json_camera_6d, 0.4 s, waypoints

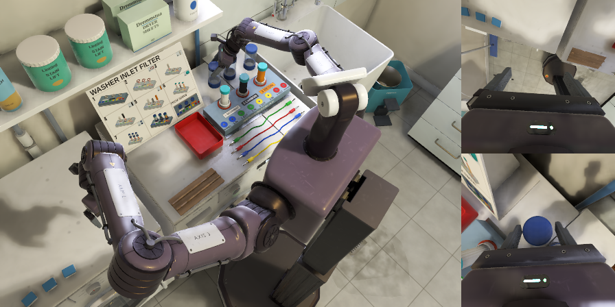R -73 -378 1638, -54 43 72, -1 -86 51, 70. L -329 154 1049, -4 51 86, 62 -66 43, 110. Base. Camera 1320, 5 -51 -86
{"right": {"position": [-0.073, -0.378, 1.638], "rotation": [-0.842, -0.268, -0.468, -0.008, -0.861, 0.508], "gripper": 0.070}, "left": {"position": [-0.329, 0.154, 1.049], "rotation": [-0.787, -0.547, 0.285, 0.615, -0.662, 0.428], "gripper": 0.110}, "base": [0.000, 0.000, 0.000]}

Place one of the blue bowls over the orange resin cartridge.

{"right": {"position": [-0.075, -0.373, 1.645], "rotation": [-0.843, -0.275, -0.463, 0.000, -0.861, 0.509], "gripper": 0.070}, "left": {"position": [-0.329, 0.154, 1.049], "rotation": [-0.787, -0.546, 0.286, 0.615, -0.663, 0.427], "gripper": 0.110}, "base": [0.000, 0.000, 0.000]}
